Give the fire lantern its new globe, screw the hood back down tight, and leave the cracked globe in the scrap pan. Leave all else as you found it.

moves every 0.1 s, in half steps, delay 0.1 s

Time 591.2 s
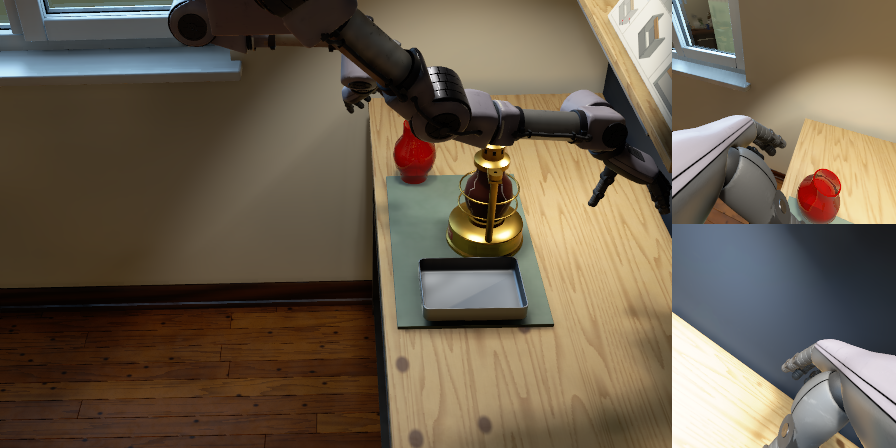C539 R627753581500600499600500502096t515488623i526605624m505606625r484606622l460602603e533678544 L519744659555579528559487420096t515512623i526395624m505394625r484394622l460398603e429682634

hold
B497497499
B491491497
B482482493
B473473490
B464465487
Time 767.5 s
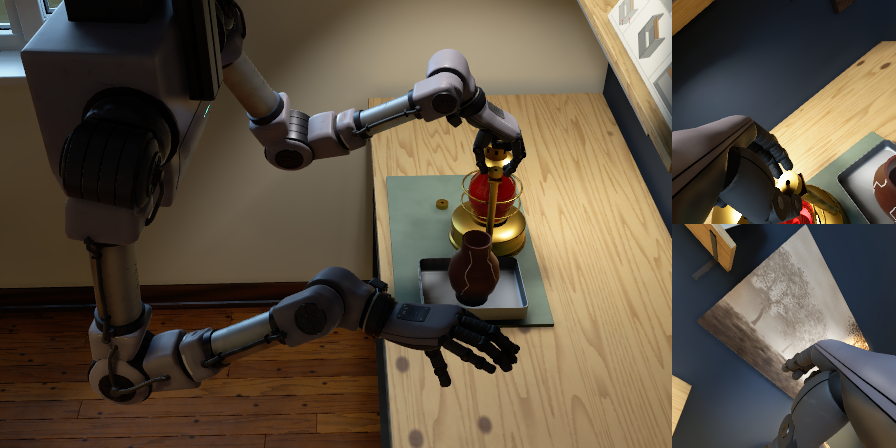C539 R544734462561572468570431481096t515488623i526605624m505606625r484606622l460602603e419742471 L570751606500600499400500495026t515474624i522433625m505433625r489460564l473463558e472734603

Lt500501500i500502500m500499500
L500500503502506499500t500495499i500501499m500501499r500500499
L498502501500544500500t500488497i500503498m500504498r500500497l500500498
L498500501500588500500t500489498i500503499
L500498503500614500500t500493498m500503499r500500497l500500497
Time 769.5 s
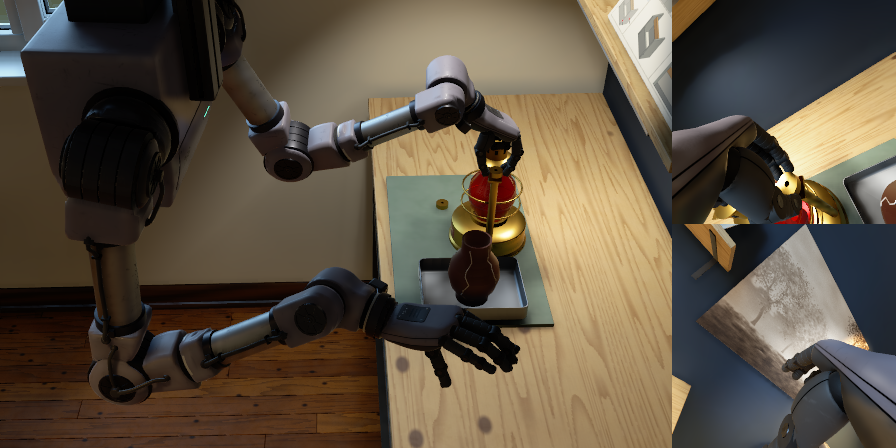C539 R544734462562572468570431481096t515488623i526605624m505606625r484606622l460602603e419742471 L571751605500600499402500483023t515474624i522436626m505436625r489460566l473463560e472735598

L500502500501544502500t501490498i499507498m500503498r500500497l500500498
L500500500500588500500t501488497i499508498m500504498l500500497
L498500501500612500500t501490498r500500497
L498500501500618500500t501489497r500500497l500500498
L498500501497616500500t501488497i499508497m500504498r500500497l500500498
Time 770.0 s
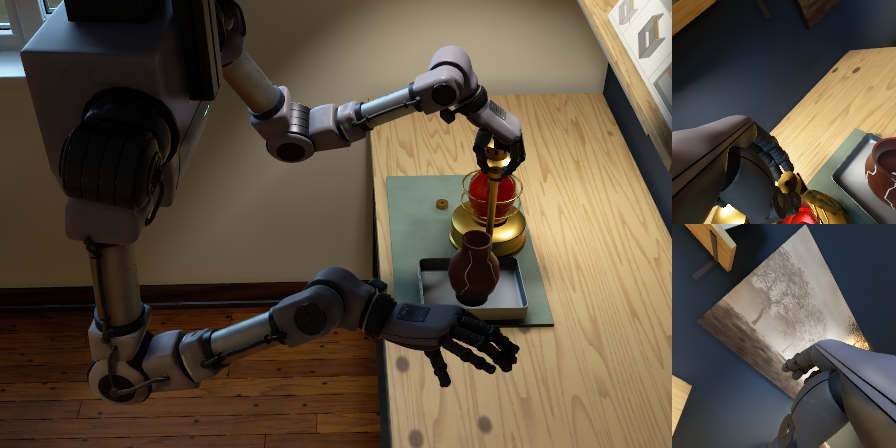C539 R544734462562572468570431481096t515488623i526605624m505606625r484606622l460602603e419742471 L570751605499600501406499533020t515472624i522436626m505437625r489460563l473463557e473731612

L497500502497612500500t500491498i499506498m500503499
L498498501497570500500t500497500i500502500m500501500r500500501l500500501
L498498501497520500500t500501500i500501500m500501500r500500502
L498500501498458501500t500501500i500499500m500499500
L500500500501414502500t500501500
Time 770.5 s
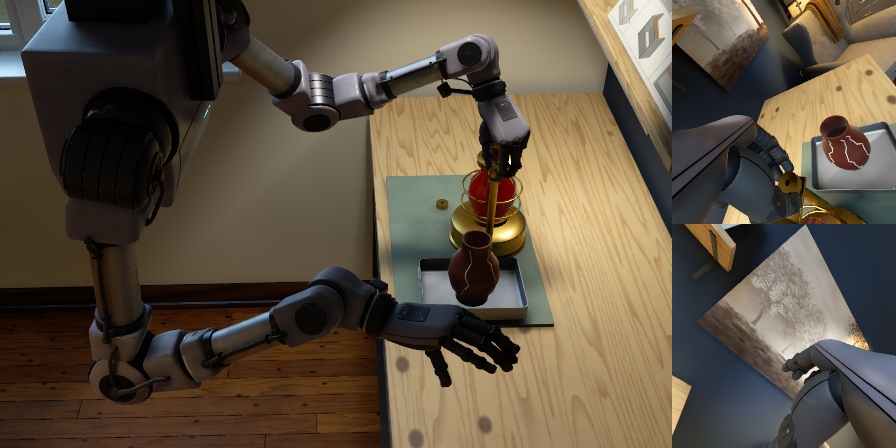C539 R544734462562572468570431481096t515488623i526605624m505606625r484606622l460602603e419742471 L570751605500600500449500586022t515473625i522435626m505436625r489460562l473463556e483722620

L500500497500390500500t500501500m500499500
L500500497499384498500t500503500i500498500m500497500
L502500499499382498500
L502500499502390499500t500497500i500502500m500502500r500500504l500500503
L500500497502430499500t500494500m500505500
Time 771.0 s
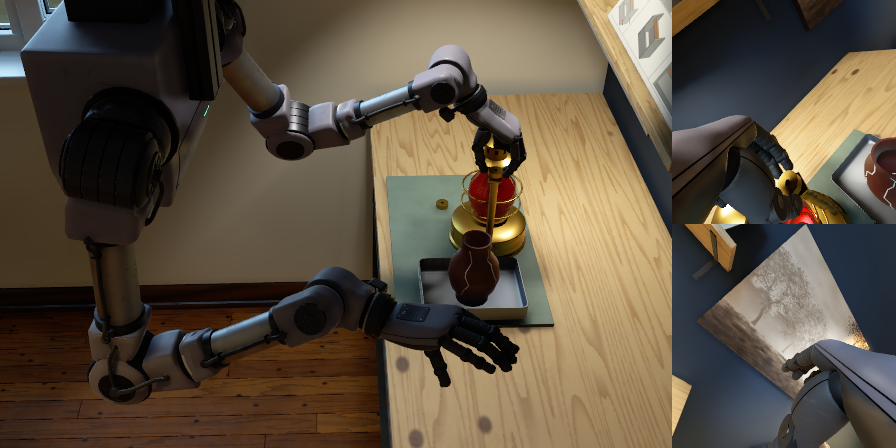C539 R544734462561572468570431481096t515488623i526605624m505606625r484606622l460602603e419742471 L570751606500600499401500514028t515475624i522432626m505433625r489460562l473463557e472732608

Li500502499m500505500
L501500502t500498499i500503499m500501499
Lt500494498i500505499m500503498r500500499l500500499
Lt500488497i499506499m500504498r500500497l500500497
Lt500490498i500504499
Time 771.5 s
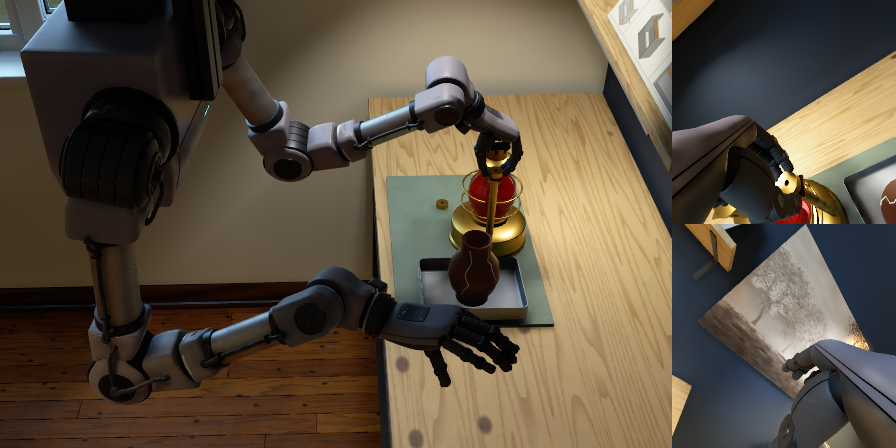C539 R544734462562572468570431481096t515488623i526605624m505606625r484606622l460602603e419742471 L570751605500600499401500483022t515473624i522436625m505436625r489460566l473463559e472735598

L501498502501508502500r500500497l500500497
L501500502501546502500r500500497
L500500503500588500500i500504499r500500497l500500498
L500498503499610498500t501489497i500504499r500500497l500500498
L498498501499616498500t500488497i500505499m500504499r500499497l500499498
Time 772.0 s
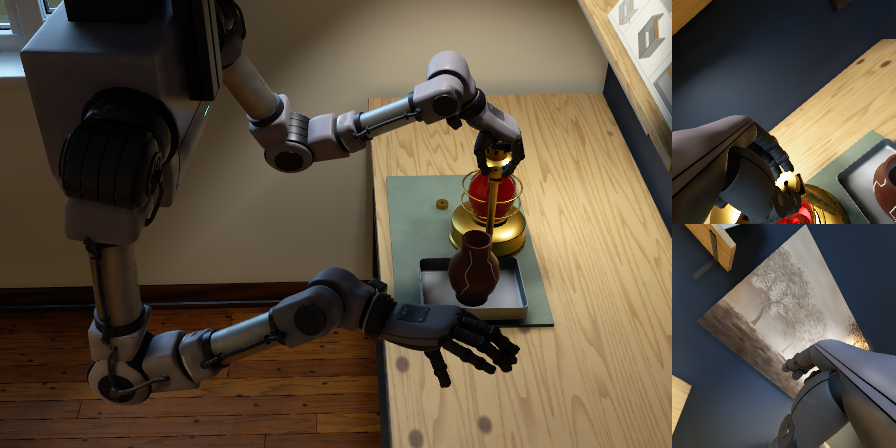C539 R544734462562572468570431481096t515488623i526605624m505606625r484606622l460602603e419742471 L570751605499600500401499514020t515472624i522437625m505436625r489460561l473463555e472733607

L498500501498616501500t500487496i500506498m500505498r500499497l500499498
L500498503498608501500t500491498i500505499m500504499
L501498502497568500500t500497500i500502500m500502500r500501501l500501500
L500498500497520500500t500501500i500499500m500500499r500501502l500501501
L500498500500460500500m500499500
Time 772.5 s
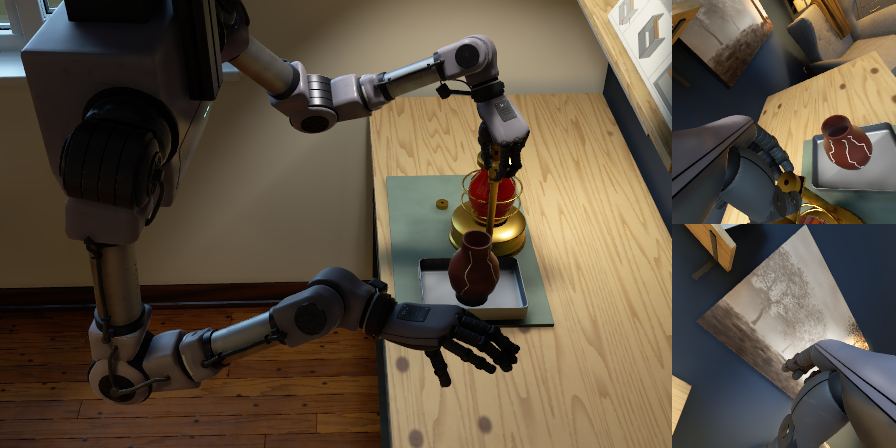C539 R544734462562572468570431481096t515488623i526605624m505606625r484606622l460602603e419742471 L570751606500600501450499586021t516472625i522436626m505436625r488459558l473462553e483722620

L500498500500414500500t500501500i500499500l500500501
L499500498500390500500t500501500i500499500m500499500
L502502499500386500500t500503500i500498500m500497500
L502502499499382498500m500497499
L502500499502390499500t499497500i500503500m500502500r500500507l500500506
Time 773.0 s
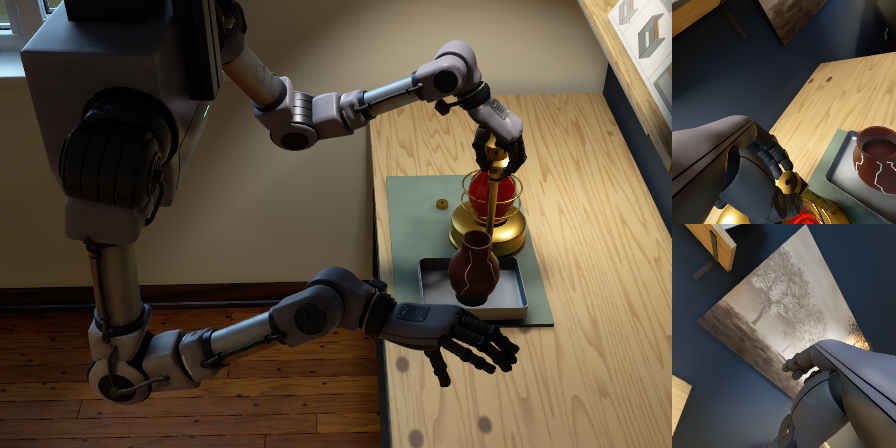C539 R544734462561572468570431481096t515488623i526605624m505606625r484606622l460602603e419742471 L570751606499600500406499534026t516474625i522433626m505433625r489460559l473462554e473730613

L500502497502430499500t499494500i499506500m500504500
L502500499503474500500i499506500l500500504
Lt500498500i500502500m500501500
L498500501501506502500t501493498i500503498m500502499r500500499l500500499
L500502500500544500500t501488497i500506498m500504499r500500497l500500497
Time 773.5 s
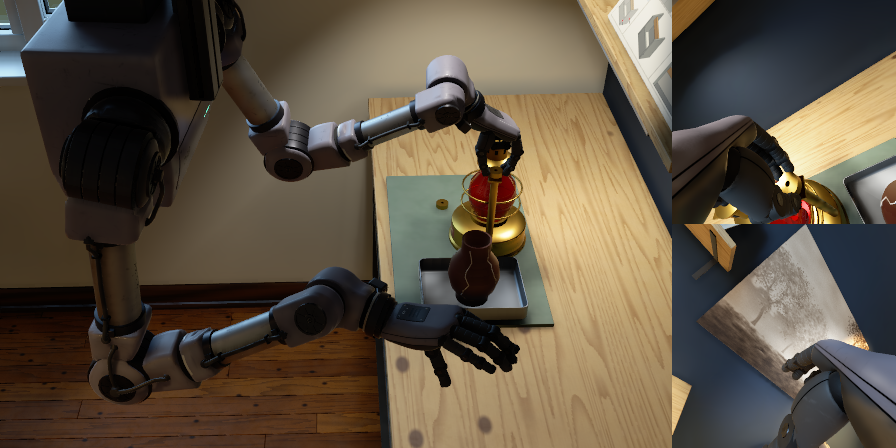C539 R544734462562572468570431481096t515488623i526605624m505606625r484606622l460602603e419742471 L571751605500600499402500483022t515473625i522436626m505435625r489460566l473463560e472735598

L498502501500588500500t501486496i499508498m500505498
L500500503500612500500r500500497l500500497
L498500501500618500500m500505498r500500497
L498500501500616500500l500500498
L500500503497610500500t500491498i500505499m500504499
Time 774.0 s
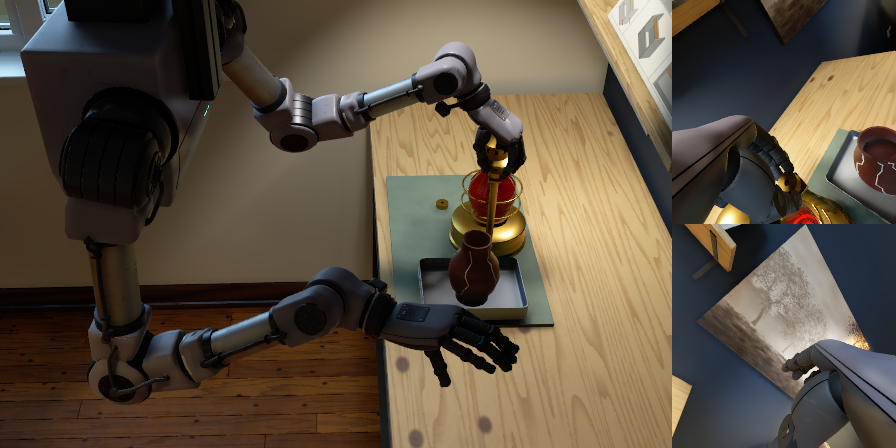C539 R544734462562572468570431481096t515488623i526605624m505606625r484606622l460602603e419742471 L570751605499600501414499552020t516471624i522436626m505436625r489460562l473463556e475728616

L500500503497572500500t500497499i500502499m500502499r500500501l500499500
L500500500497520500500t500501500i500500499m500500499l500500501
L500500500500458500500i500499500m500499500
L500498500500414500500t499501500
L499500498500390500500m500499500
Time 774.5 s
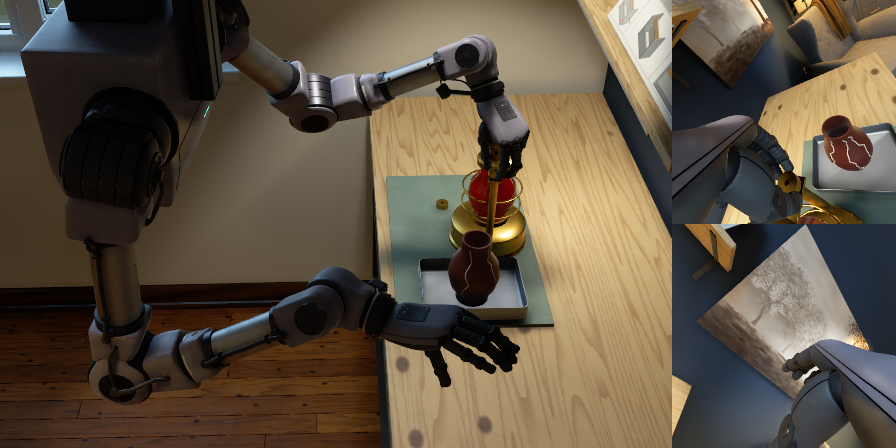C539 R544734462562572468570431481096t515488623i526605624m505606625r484606622l460602603e419742471 L570751606500600500441500581023t516472624i522434626m505434625r489460562l473462556e481723620

L500500497500386500500t500503500i500498500m500497500
L503500498500382500500
L503500498502390499500t499497500i500503499m500501500r500500504l500500504
L502502499502428499500t499494500i500503499m500504500
hold
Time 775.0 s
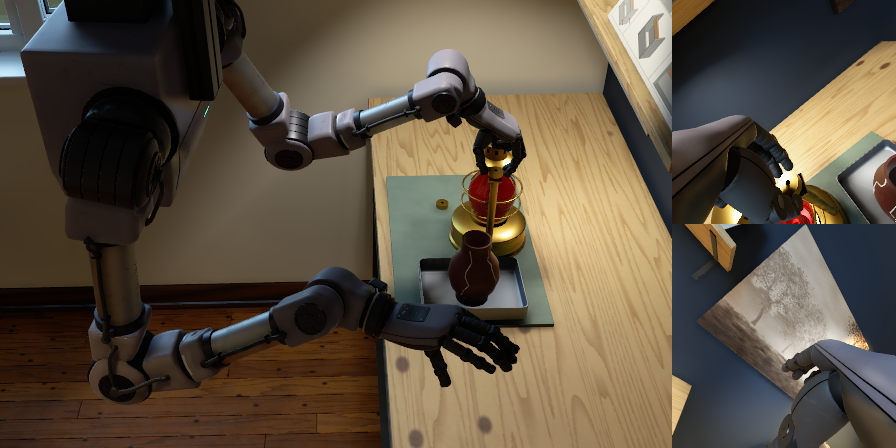C539 R544734462561572468570431481096t515488623i526605624m505606625r484606622l460602603e419742471 L570751606500600499400500495027t516474624i522433626m505432625r489460563l473463557e472734603

L501500502t501500499m500504500r500500501
L500500500501506502500t501500499m500504500
L502500499500544500500t500493499i500501500m500501500
L500500500500588500500t501488498i500504499m500501499r500500498l500500498
L497500502500612500500t501483496i500506498m500504497r500500497
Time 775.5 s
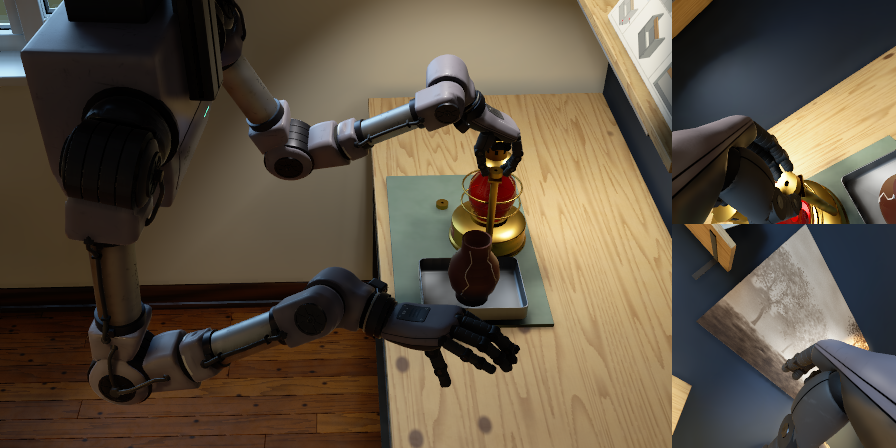C539 R544734462562572468570431481096t515488623i526605624m505606625r484606622l460602603e419742471 L571751605500600500400500494023t515473624i522435625m505437625r489460566l473463560e472734602

L498500501500620500500t501486496r500500497l500500497
L500500500497616500500m500506498r500500497
L500498500497608500500t500491498i500505499m500504499
L500498500497572500500t500497500i500502500m500501500r500500501l500500501
L500498500497522500500t500501500i500499500m500499500
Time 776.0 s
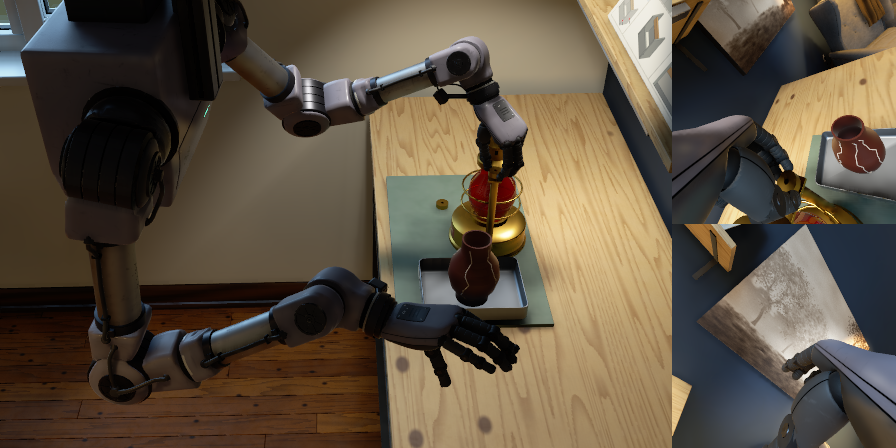C539 R544734462562572468570431481096t515488623i526605624m505606625r484606622l460602603e419742471 L570751606500600501441499580020t515470624i522434625m505436625r489460561l473463556e481723620

L499498498498460501500
L500498500500412500500i500499500m500499500
L500500497500388500500t500501500i500499500m500499500
L500502497500386500500t500502500i500498500m500498500
L503500498500384500500i500498500
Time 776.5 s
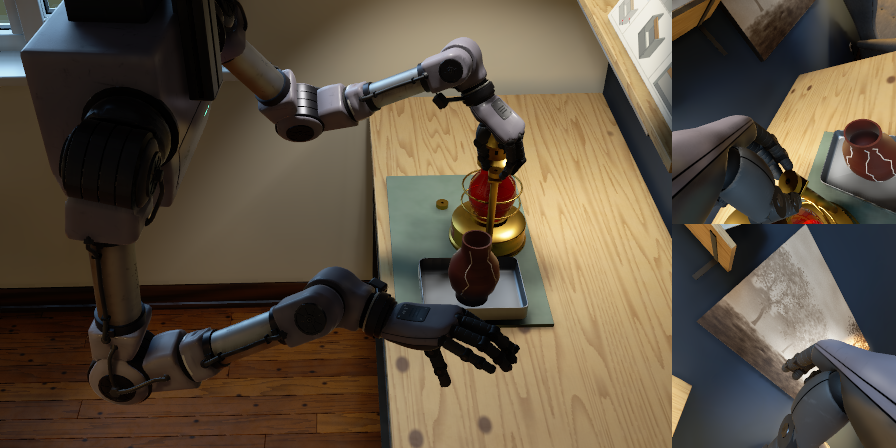C539 R544734462561572468570431481096t515488623i526605624m505606625r484606622l460602603e419742471 L570751606499600500415499553024t515472624i522433625m505434625r489460563l473463557e475728617

L502500499502388499500t500497500i500501500m500501500r500500503l500500502
L500502497502428499500t500494500i500504500m500504500
Lt500499500m500504500
L501500502i500504500m500505500
L501500502502506499500i500504500m500499500
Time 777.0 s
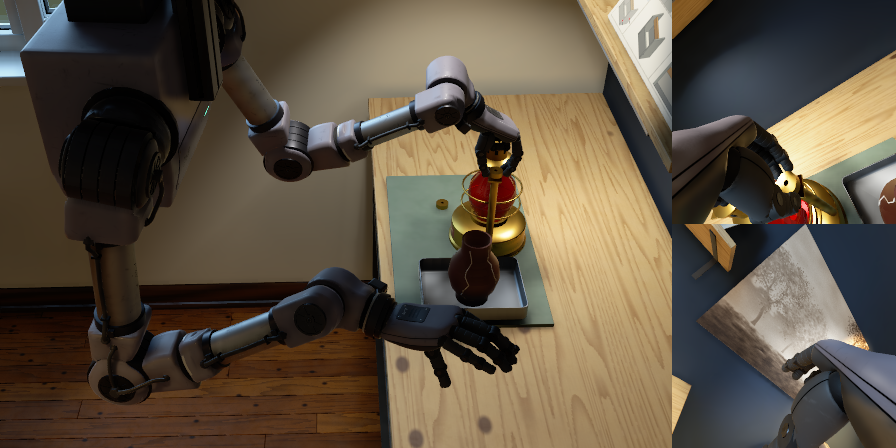C539 R544734462562572468570431481096t515488623i526605624m505606625r484606622l460602603e419742471 L570751605500600499401500483023t515472625i522434625m505435625r489460566l473463559e472735599

L500500500500544500500t500497499i500502500m500501500
L498500501501588502500t501492498m500503499r500500499
L498498504500612500500t501487497i500502499m500506498r500500497l500500498
L500498503499620498500t500485496i500505498m500507497
L500498503499616498500r500500497l500500497
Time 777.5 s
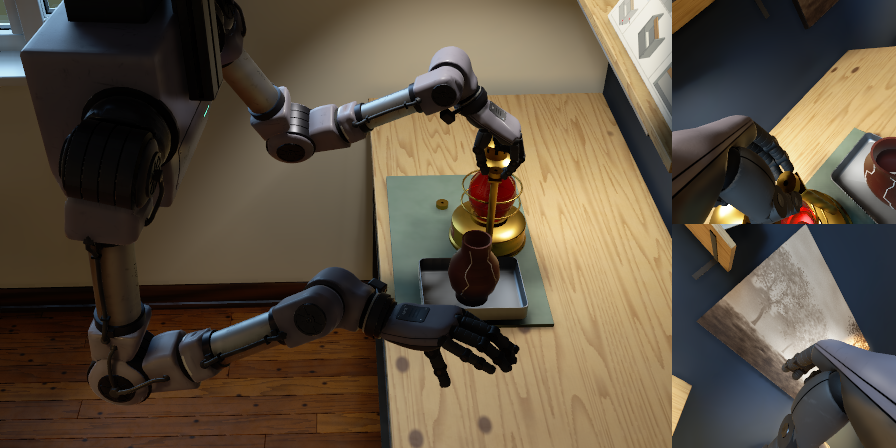C539 R544734462562572468570431481096t515488623i526605624m505606625r484606622l460602603e419742471 L570751605499600501406499534021t516472624i522436625m505436625r489460565l473463559e473731612

L500498503499608498500t499491498i500504499m500505498
L501496502497570500500t500497500i500501500m500502500r500500501l500500501
L501496502498520501500t500501500i500499500m500499500
L501498502498458501500
L500498500500414500500t500501500i500499500m500499500
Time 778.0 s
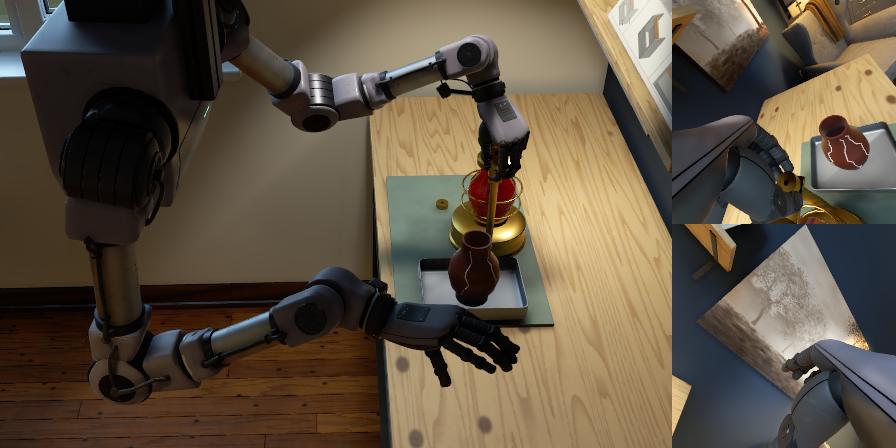C539 R544734462562572468570431481096t515488623i526605624m505606625r484606622l460602603e419742471 L570751606500600500450500587022t517472625i522435625m505435626r489460563l473463558e483722620

L499500498500392500500t500501500i500499500m500499500
L500500497500384500500t500503500i500498500m500498500
L503500500500384500500t500502500i500498500
L502500499502392499500t498497500i500502500m500503500r500500502l500500502
L500502497502430499500t498494500i500505500m500506500
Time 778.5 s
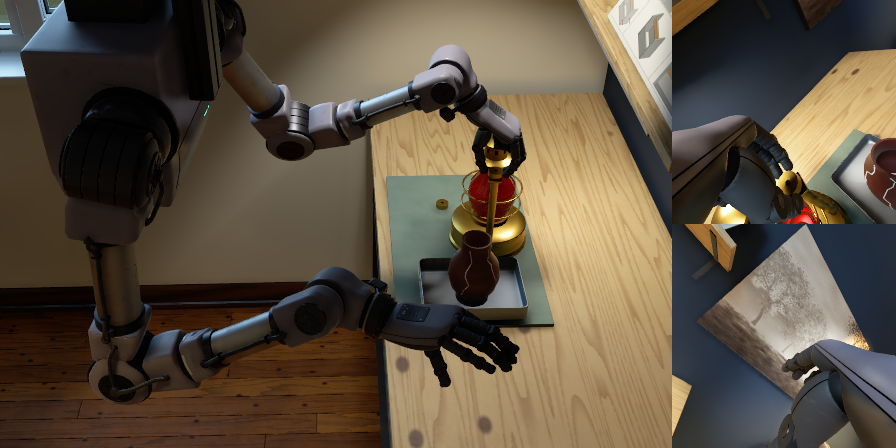C539 R544734462561572468570431481096t515488623i526605624m505606625r484606622l460602603e419742471 L570751606499600499401499513027t517475625i522432625m505433626r489460564l473462558e472732608

L500502497t499494500m500506500r500500502l500500501
Lt500499500m500501499
Lt501494498i500502499m500503498
Lt501488497i500504499m500505498r500500497l500500498
Lm500505498
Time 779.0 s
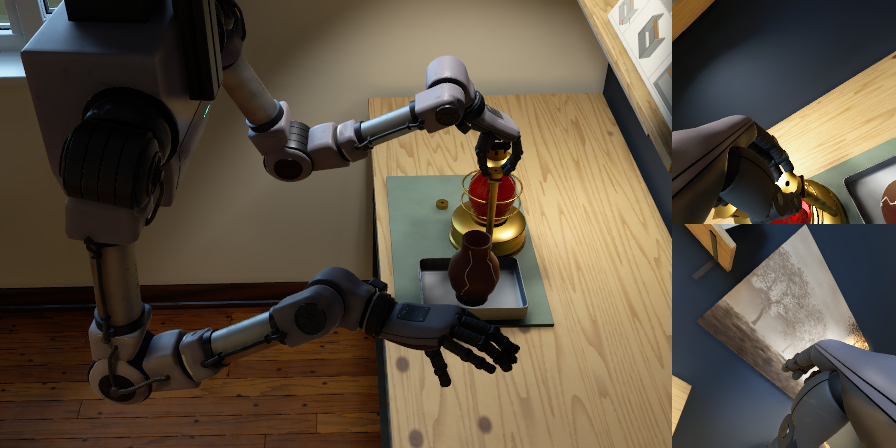C539 R544734462562572468570431481096t515488623i526605624m505606625r484606622l460602603e419742471 L571751605500600499402500483022t515472625i522435626m505436626r489460566l473463560e472735598

L500500500500508500500r500500497l500500497
L500500500500546500500t500490497r500500497
L500502500500588500500l500500498
L498500501500612500500m500505498r500500497l500500498
L498500501500616500500t501488497i500505498m500506498r500499497l500500498
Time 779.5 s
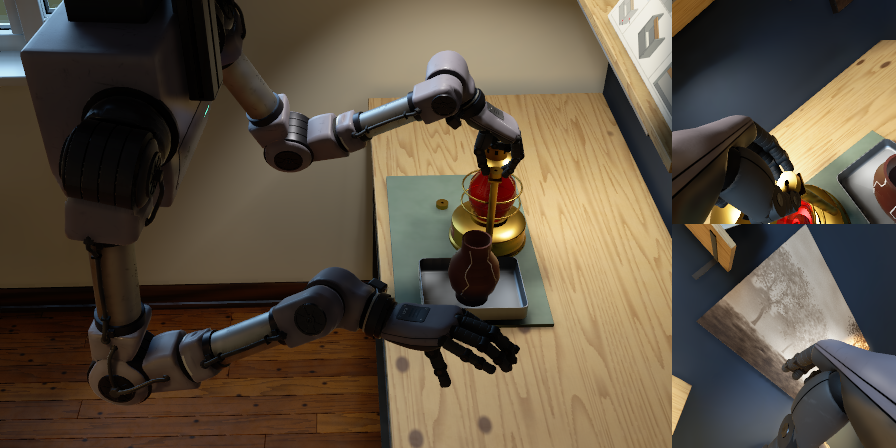C539 R544734462562572468570431481096t515488623i526605624m505606625r484606622l460602603e419742471 L570751605500600500401500514020t515471624i522435626m505436625r489460561l473463556e472733607

L498500501498614501500t501487497i500506498l500499498
L500500503497606500500t500490498i500505499m500505499
L498498501497570500500t500497499i500502500m500502499r500501501l500500501
L500500500497520500500t500501500i500500501m500499500
L500500500500460500500i500499500
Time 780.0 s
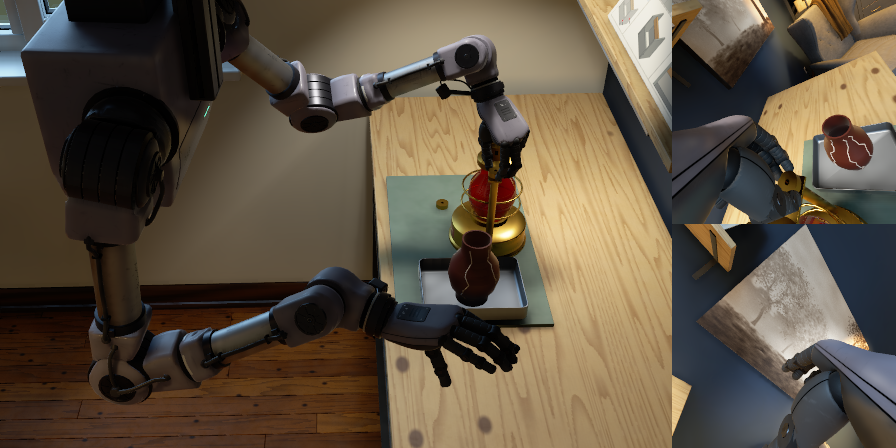C539 R544734462562572468570431481096t515488623i526605624m505606625r484606622l460602603e419742471 L570751606500600500449500586021t516471624i522435626m505436626r488459558l473462554e483722620

L500500500501414502500t500501500m500499500
L499500498500390500500i500499500m500499500
L500500497499382498500t500503500i500497500m500497500
L503500498499382498500
L503500498500390500500t500497500i500505500m500503500r500500507l500500505
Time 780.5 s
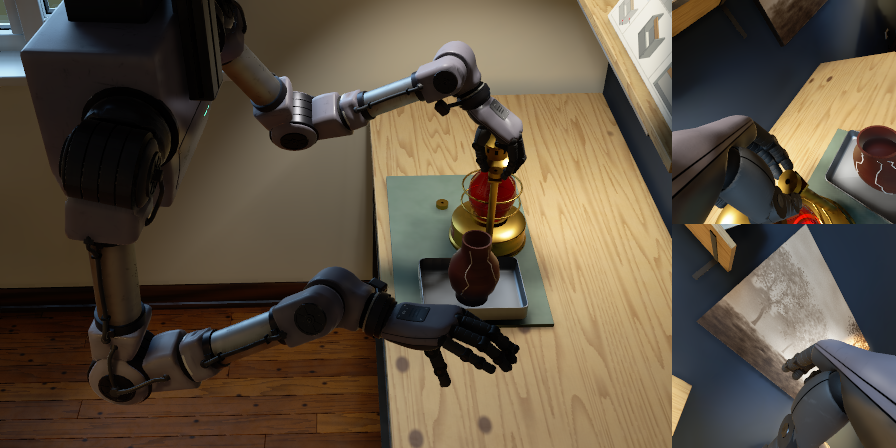C539 R544734462561572468570431481096t515488623i526605624m505606625r484606622l460602603e419742471 L570751606499600500406499534026t515473624i522432626m505433626r489460559l473462555e473730613

L502500499502428499500t500494500i499507500m500506500
Lt500497500i499508499m500506500
L501500502503496500500t500496499i500503499m500501499r500500501
L500500500501506502500t501491497i500504498m500502498r500500499l500500499
L500500500501544502500t501486496i500506498m500504497r500500497l500500497
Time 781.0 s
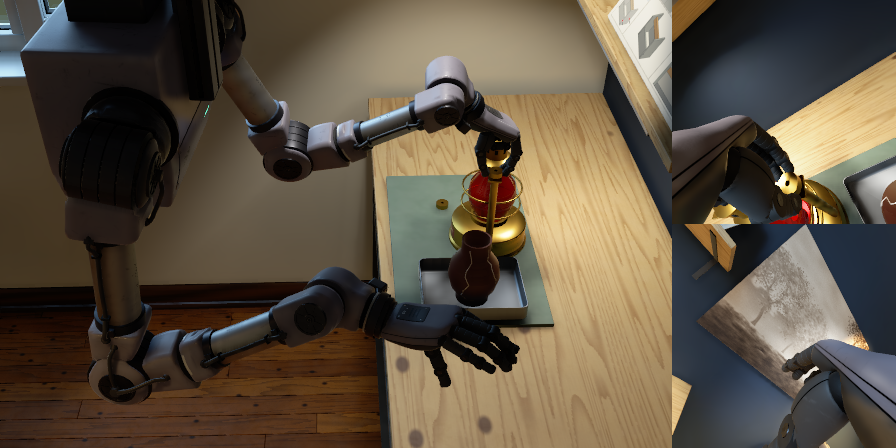C539 R544734462562572468570431481096t515488623i526605624m505606625r484606622l460602603e419742471 L571751605500600499402500483022t515474625i522437626m505437626r489460566l473462560e472735599

L498500501500588500500t501485496m500505498
L500500503500614500500t501487497i499507498r500500497l500500498
L498500501500618500500r500500497l500500498
L500500500499618498500r500500497l500500498
L498498501497610500500t501490498i500506499m500503499
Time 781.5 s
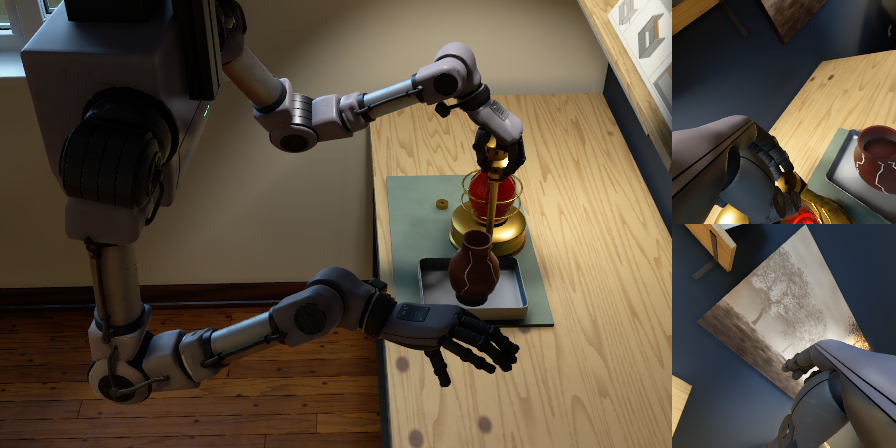C539 R544734462562572468570431481096t515488623i526605624m505606625r484606622l460602603e419742471 L570751605499600501414499551020t515472624i522436625m505437625r489460562l473462556e475728616

L498498501497572500500t500497499i500502499m500501499r500500501l500500501
L500500500497518500500t500501500i500500499m500500499r500500502
L500500500498458501500i500499500m500499500
L500498500501414502500t500501500
L500498497500392500500i500499500m500499500
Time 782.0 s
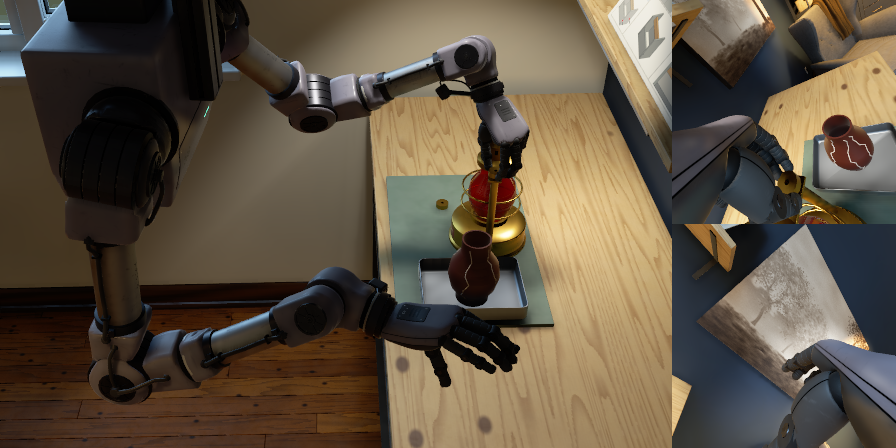C539 R544734462562572468570431481096t515488623i526605624m505606625r484606622l460602603e419742471 L570751606500600500440500580023t515473624i522434625m505435625r489460562l473462556e481723620

L500500497499384498500t500503500i500498500m500498500
L502502499500384500500t500502500
L502502499502390499500t500497500i500503500m500501500r500500504l500500503
L500500497502428499500t500494500i499507499m500505500
hold
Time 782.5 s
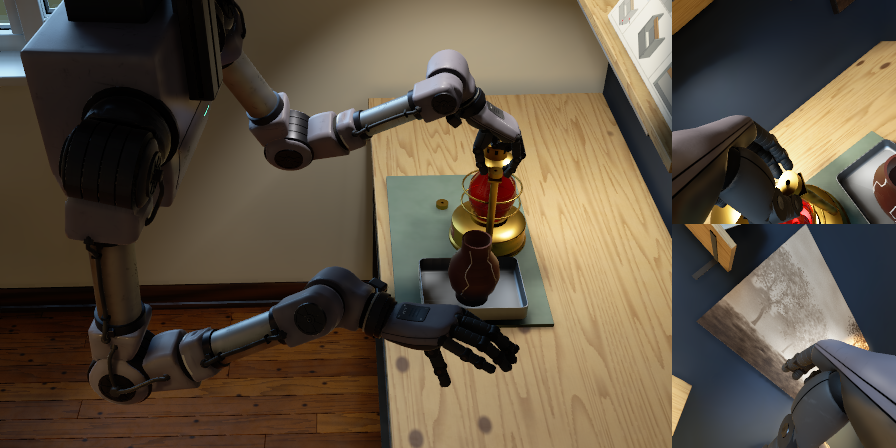C539 R544734462562572468570431481096t515488623i526605624m505606625r484606622l460602603e419742471 L570751606500600499400500495026t515474624i522433626m505433625r489460563l473462557e472734603

Lt500499500i500501500m500501500
L501500502501506502500t501494498i500503499m500502498r500500499
L500502500501544502500t501488497i500505499m500504498r500500497l500500497
L498502501501588502500t501486496i500506498m500506498
L498500504500614500500m500505498r500500497
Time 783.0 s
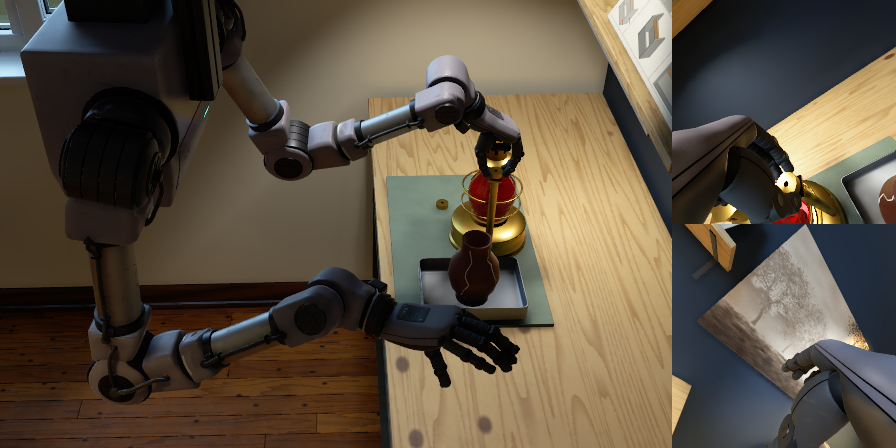C539 R544734462562572468570431481096t515488623i526605624m505606625r484606622l460602603e419742471 L571751605500600500400500493020t516472624i522437625m505436625r489460565l473462558e472734601

L500500503499618498500i500506498m500506498r500500497l500500498
L500500503499618498500t499488497l500500498
L500498503497610500500t499491498i500505499m500504499
L500498503497572500500t500497500i500502500m500501500r500500501l500500501
L501498502497520500500t500501500i500499500m500499500
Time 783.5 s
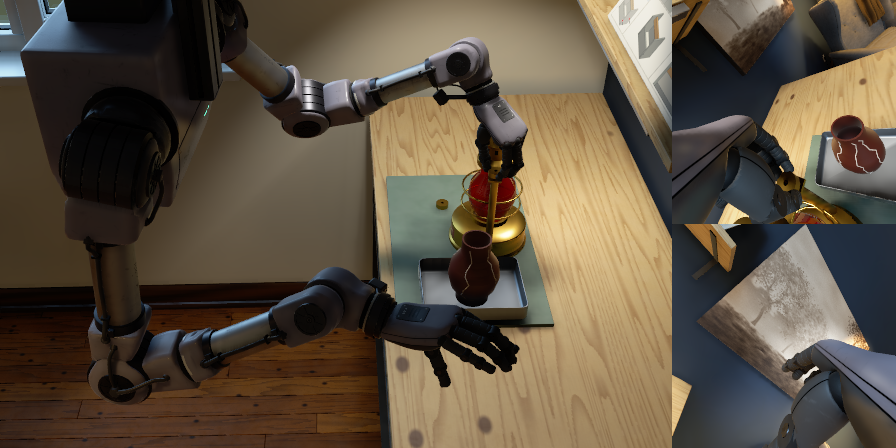C539 R544734462562572468570431481096t515488623i526605624m505606625r484606622l460602603e419742471 L570751605500600501441499580019t517470624i522436625m505436625r489460561l473462555e481723620

L501500502500460500500
L500498500501414502500i500499500
L500498497500390500500t500501500m500499500
L502500499499384498500t500502500i500499500m500498500
L502502499499384498500t500502499i500499499
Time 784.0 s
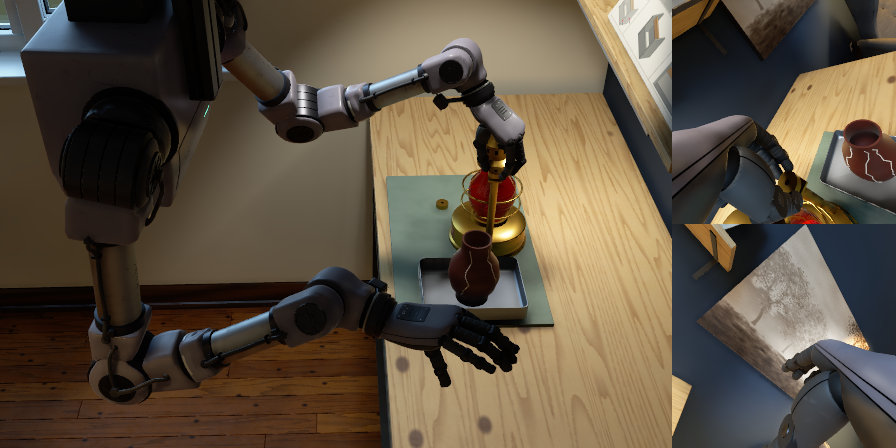C539 R544734462561572468570431481096t515488623i526605624m505606625r484606622l460602603e419742471 L570751606499600500414499552024t517472624i522433626m505434625r489460562l473462556e475728617

L502502499502394499500t498500500i500503500m500502500r500500504l500500504
L500502497503432500500t498501500i500505500m500505500
hold
L501500502501494502500t499500500i500502500m500501500r500500501
L498500501501506502500t500495499i500503499m500501499l500500499
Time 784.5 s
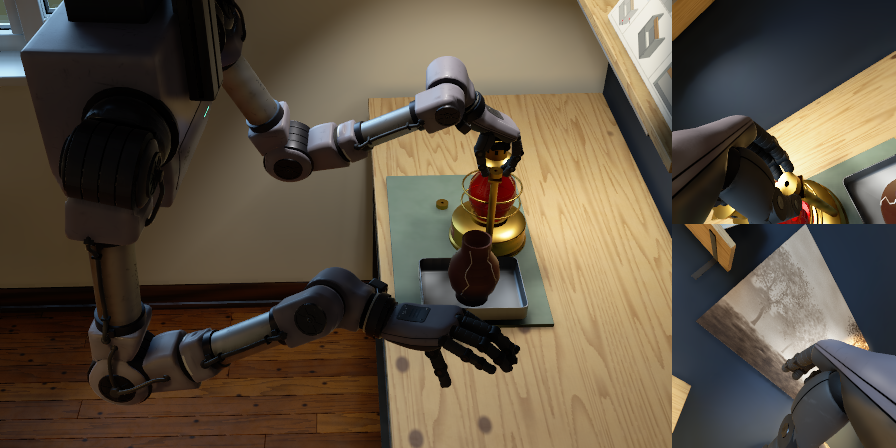C539 R544734462562572468570431481096t515488623i526605624m505606625r484606622l460602603e419742471 L571751605500600500401500483024t515475624i522436626m505436625r489460565l473462560e472735598

L499502498500546500500t501489498i500506498m500503498r500500497l500500497
L497502500500588500500t501487497i499508498m500505498
L497500502500612500500r500500497l500500498
L498500501500618500500i499508498m500506498r500500497l500500498
L498500501498618501500l500500498
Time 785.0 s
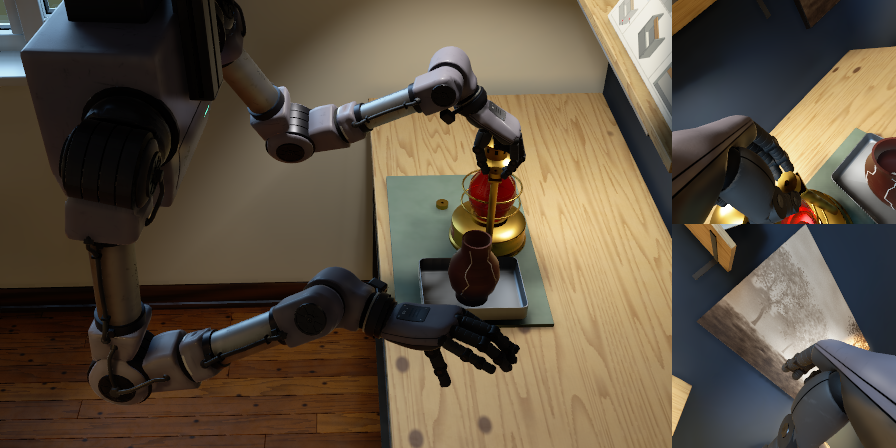C539 R544734462562572468570431481096t515488623i526605624m505606625r484606622l460602603e419742471 L570751605499600501405499533020t516471624i522436626m505436625r489460563l473462557e473731612

L500500503497612500500t500492498i500506498m500504498
L500500503497570500500t500497500i500502500m500501500r500500501l500500501
L498500501497522500500t499500500i500499500m500499500
L498500501500460500500t499500500
L500500500500414500500t500501500i500499500m500499500r500500501
